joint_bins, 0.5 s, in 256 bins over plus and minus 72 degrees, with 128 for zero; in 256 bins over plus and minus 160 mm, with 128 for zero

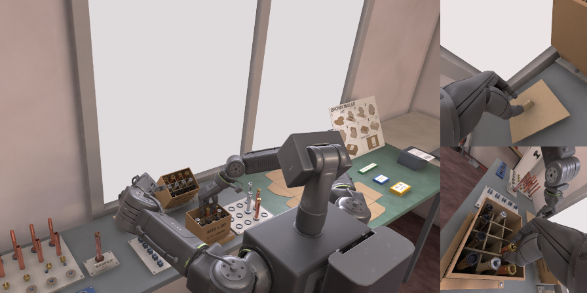R joints 98 40 -109 96 107 -40 -21, 538 -81 89, 0 0 -100, 37 93 0, 10, tips 13 23 105, 13 54 106, 6 38 53, -8 36 47, -18 35 43. L joints 97 16 -123 59 70 -41 70, 724 125 64, 10 0 -100, -99 -10 -10, 9, tips 13 -24 105, 13 -54 106, 6 -36 63, -8 -34 56, -18 -33 50. Torso joints 654. Base. Camera -349 621 952, 68 -57 -46, -61 -79 8

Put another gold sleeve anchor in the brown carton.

133 128 128 129 132 125 128 32 128 128 128 128 128 128 128 128 128 128 128 128 128 128 128 128 128 128 128 128 128 128 27 128 128 128 128 128 128 128 128 128 128 128 128 128 128 128 129 128 128 128
